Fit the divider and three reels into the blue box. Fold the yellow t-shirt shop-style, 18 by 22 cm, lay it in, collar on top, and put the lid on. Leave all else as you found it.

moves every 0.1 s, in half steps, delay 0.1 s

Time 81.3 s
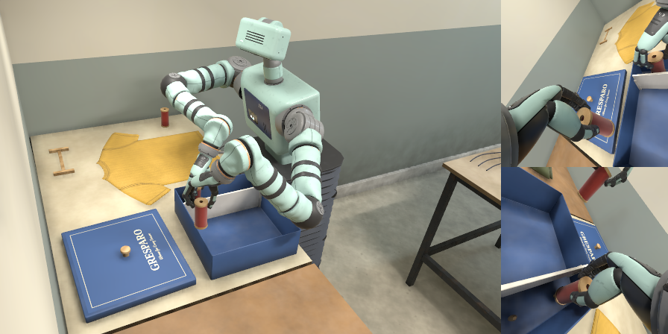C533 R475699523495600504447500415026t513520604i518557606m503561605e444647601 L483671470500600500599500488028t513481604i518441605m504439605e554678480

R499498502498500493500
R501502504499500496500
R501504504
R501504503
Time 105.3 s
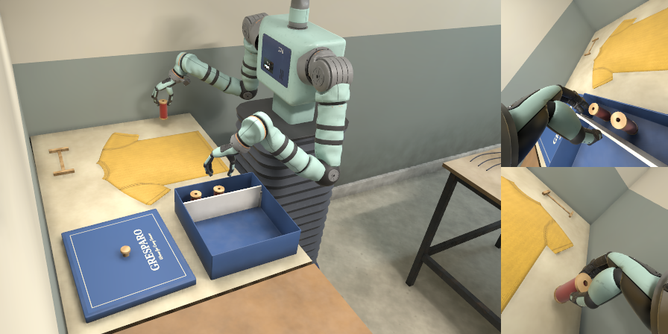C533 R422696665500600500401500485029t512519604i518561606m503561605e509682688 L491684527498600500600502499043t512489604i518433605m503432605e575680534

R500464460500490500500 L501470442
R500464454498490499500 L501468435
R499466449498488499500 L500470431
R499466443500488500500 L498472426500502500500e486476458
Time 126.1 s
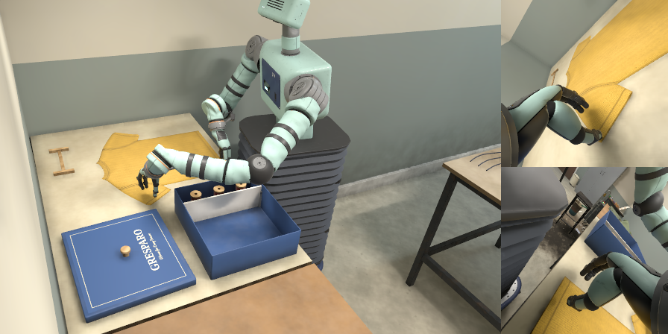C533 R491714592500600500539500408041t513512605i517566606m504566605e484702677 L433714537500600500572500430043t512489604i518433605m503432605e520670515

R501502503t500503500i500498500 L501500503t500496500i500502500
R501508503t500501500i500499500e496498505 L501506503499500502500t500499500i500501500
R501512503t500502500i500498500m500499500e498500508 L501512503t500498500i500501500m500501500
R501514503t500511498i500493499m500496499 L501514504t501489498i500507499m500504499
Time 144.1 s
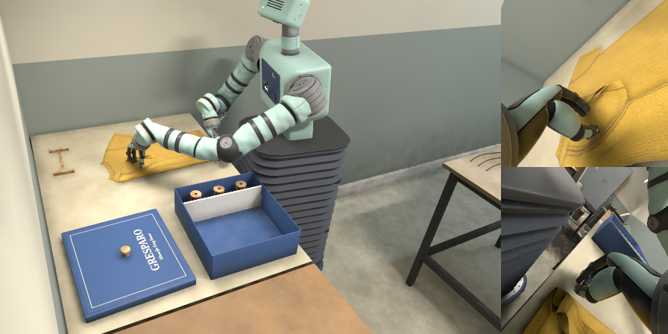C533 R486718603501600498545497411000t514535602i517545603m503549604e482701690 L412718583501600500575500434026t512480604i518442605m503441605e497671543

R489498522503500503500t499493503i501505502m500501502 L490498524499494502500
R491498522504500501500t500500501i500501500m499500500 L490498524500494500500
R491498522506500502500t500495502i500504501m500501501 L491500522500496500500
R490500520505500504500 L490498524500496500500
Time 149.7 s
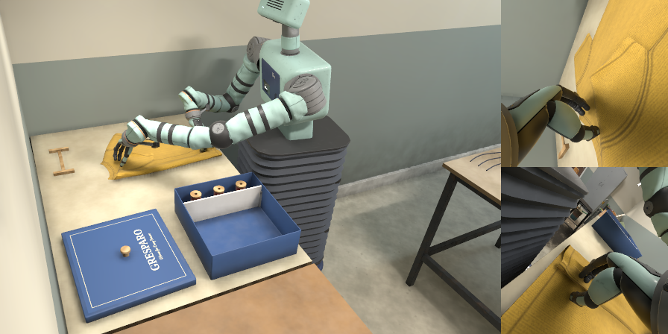C533 R467720623503600494544493410028t513519605i518560605m503560605e491704700 L396718583470593478555498416031t512482604i518439605m503439605e490665554

L504508499
hold
hold
hold
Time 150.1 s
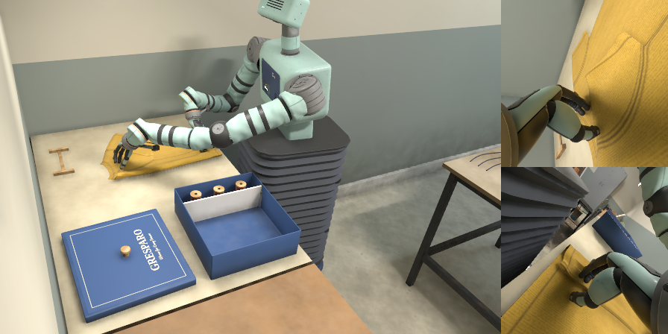C533 R467721623503600494544493410028t513519605i518560605m503560605e491705700 L396720582470593478555498416031t512482604i518439605m503439605e490666556

hold
hold
R503500499
L503498499
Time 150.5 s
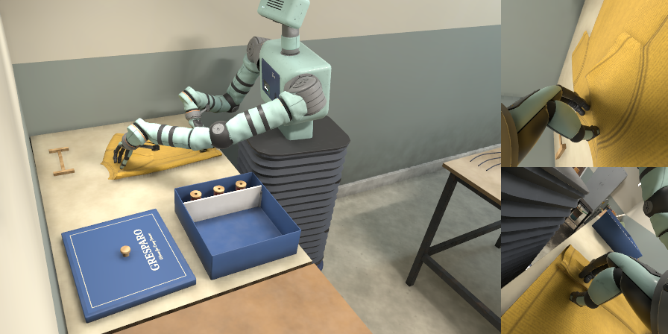C533 R467721623503600494544493410028t513519605i518560605m503560605e491705700 L396720582470593478555498416031t512482604i518439605m503439605e490666556

hold
hold
R502498501
R502500501 L504498499
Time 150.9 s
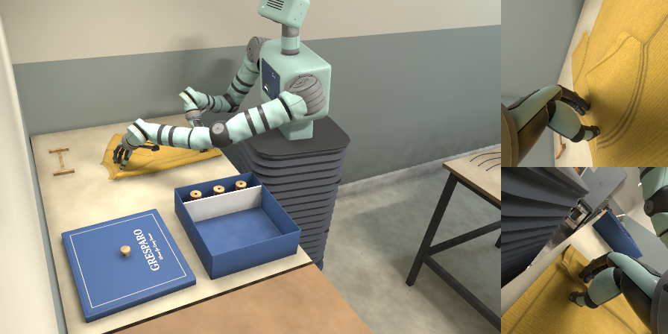C533 R467721623503600494544493410028t513519605i518560605m503560605e491705700 L396721582470593478555498416031t512482604i518439605m503439605e490666556

hold
hold
hold
L503498499
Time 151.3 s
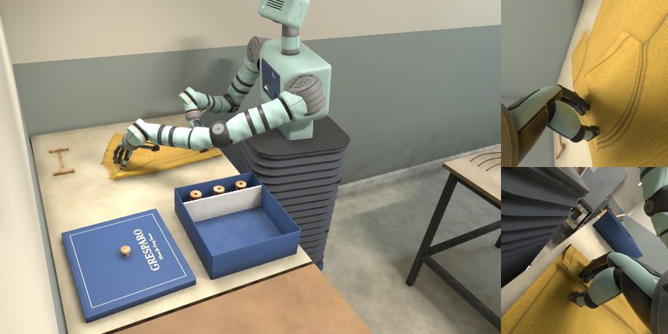C533 R467721623503600494544493410028t513519605i518560605m503560605e492705700 L396721582470593478555498416031t512482604i518439605m503439605e490666556

hold
hold
R501500498
hold
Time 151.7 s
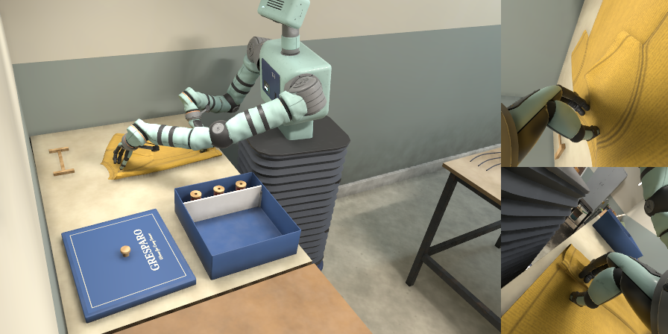C533 R467721623503600494544493410028t513519605i518560605m503560605e492705700 L396721582470593478555498416031t512482604i518439605m503439605e490666556

hold
hold
L502498501
hold
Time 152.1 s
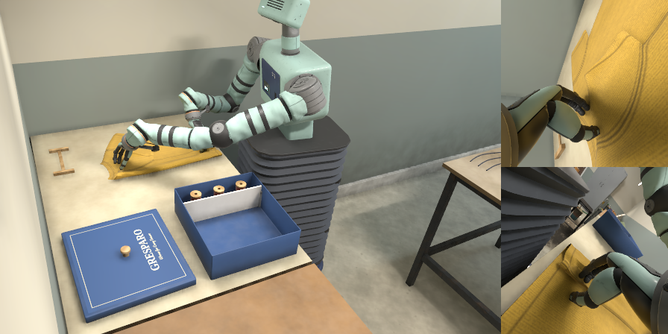C533 R467721623503600494544493410028t513519605i518560605m503560605e491705700 L396721582470593478555498416031t512482604i518439605m503439605e490666556

Rt499497500i500502500m500502500 L504498499t500502500i500498500m500498500
R503500499i500503500 L505498497
R504500495t499496500i500504500m500502500 L506498495t501503500i501496500m500498500
R504500495t499494500i500505500m500503500 Lt501504500i501496501m500498500
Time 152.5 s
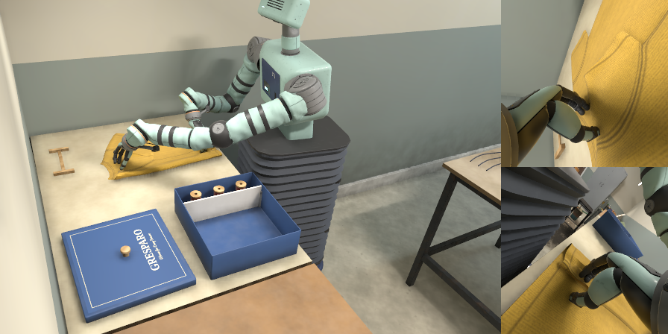C533 R467721622503600494544493410031t513518604i518561605m503561605e491705700 L396721582470593478555498416033t512483604i517438605m503437605e490666556

R504500495 L505498497t501505500i501496501m500498500
R504500495502500501500t500493499i500504500m500504500 L506500495t500505500i500495500m500497500
R504500495t500493500i500502500 Li500495500
R504500495t500492500i500503500m500504501 L505498497i500494500m500497500
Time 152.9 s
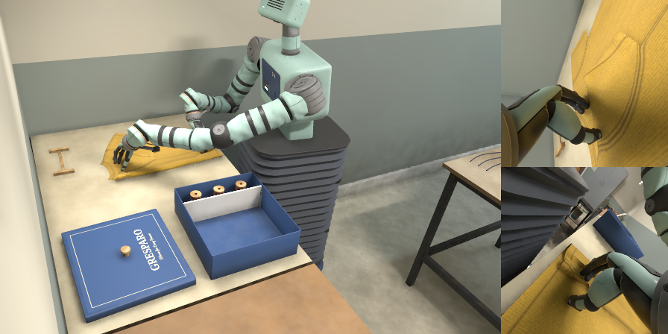C533 R467721621503600495544494410039t512514604i518566605m503564605e491705699 L396721581470593478555498416040t513488604i518435606m503435605e491666555

R504498495t500493500m500504501 L505498497t500502500i500494500
R504500495t500492500i500505500m500506500 L505498497t500502500i500494500m500497500
Ri500503500m500506500 L503498497t500503500i501494500
R503500497502500501500t500493500i500504500m500508500 L503498497t500504500i501494500m500497500
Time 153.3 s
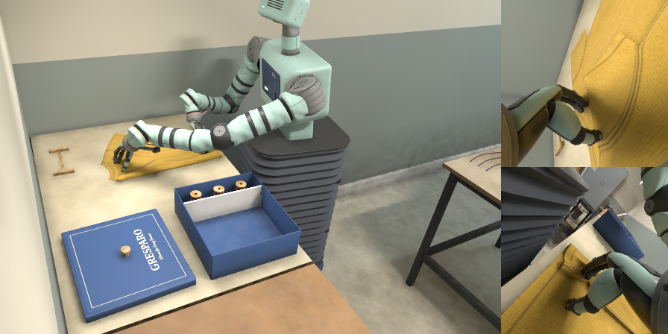C533 R468721620503600495544494410049t513507604i518569605m503568605e491705698 L397721581470593478555498416046t513490604i517430605m503432605e491667554

R503502497t500494500m500507500 L505498497t500504500
R503502497t500493500i500504500m500507500 L505498497t500505500i500495499m500497500
R503500497t500493500i500504500m500506500 L505498497t500505500i500495499m500497500
R503500497499500502500t500493499i500505500m500506499 L503500497t500503500i500495499m500496500
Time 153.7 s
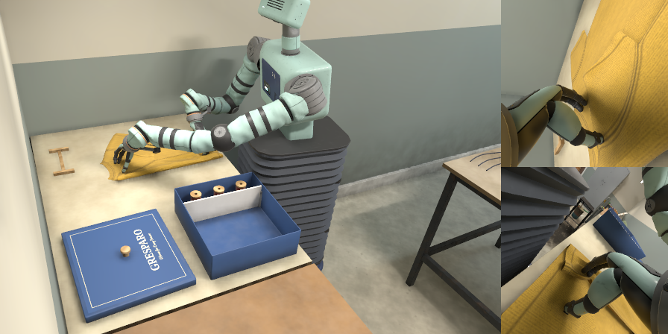C533 R468722619502600496544495410059t512503604i518573605m503576605e491705697 L397721580470593478555498416054t512494604i518425605m503429605e492667553

R503502497t501493499i500505500m500506499 L503498497t500502500
R505500497500500500500t501494499 L505498497502502501500t500503500i501496500m500497500
R504500495t501493499i500505500m500505500 Lt501504500m500497500
R504500495502500501500 L505498497t501505500i501497500m500497500
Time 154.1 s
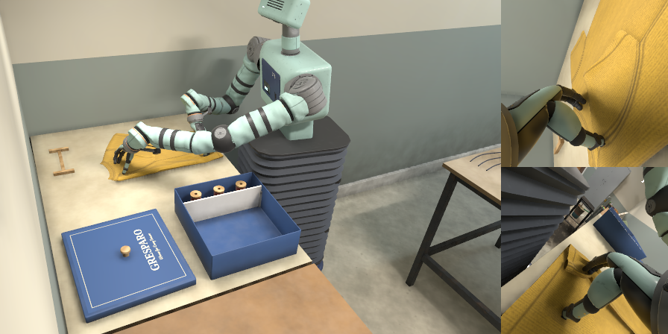C533 R469722618502600496544496410072t512496604i518579605m503583604e491705697 L398721579469593479554499416062t512497604i518420605m503424605e492668552

R503500497i500504500m500502501
Rt500498501m500500501 L503500497i500499501
Rt500500501m500499501 Li500500501
R503500499t500507501i500498500 L503498499i500501501
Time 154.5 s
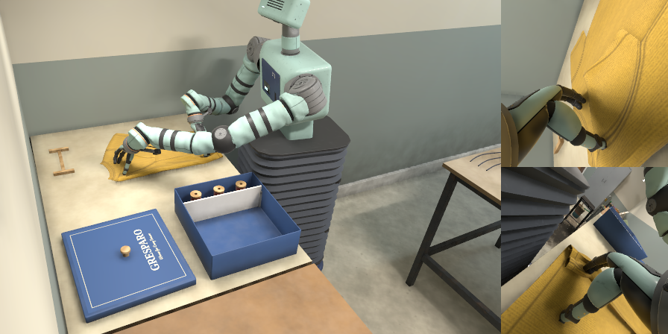C533 R469722618501600497544497410079t513492604i518583605m503585605e490705696 L398721579469593480554499416068t513500605i518418605m503422605e492668552

Rt500515502i500493501m500496500 Lt501500500
Rt501523501i500488501m500493500 Lt500494501i500504501m500502500
R502502501t501526500i500485501m500492500 Lt500488501i500508501m500504500
Rt501517499i500491500 Lt501485501i500510501m500505500
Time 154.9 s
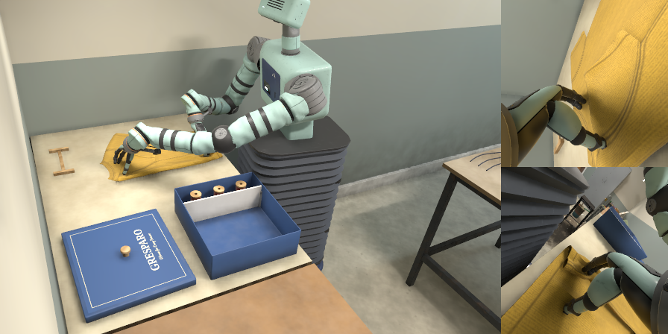C533 R469721618501600497544497410059t513506606i518575606m503580605e490705696 L398721579469593480554500416064t512498605i518420606m503423605e492668552

Rt501508499m500496500 Lt501488500
Rt500506498i500493498m500492499 L503500499t501494500i500505500m500503500
Rt500501499i500495499m500493500 Lt501499499i500503499
Ri500496499m500494500 Li500503499m500503500
